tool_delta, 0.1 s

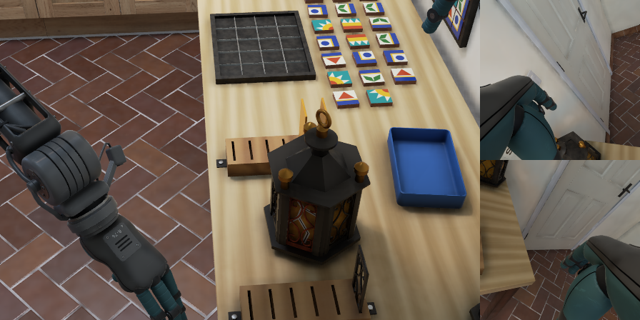R -125 747 511, 1 100 0, 77 -1 -63, 96, tips 15 -12 123, 21 106 124, 4 106 125, -13 107 122. L 258 394 594, 0 100 0, -65 0 76, 72, tips 15 12 123, 15 -106 124, 6 -43 76, -10 -40 69. Base. Camera 1752, 0 69 72, 100 0 0

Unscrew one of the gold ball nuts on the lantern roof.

L500504505500500508484t500488501i500511501m500500498r499500497 B500500500
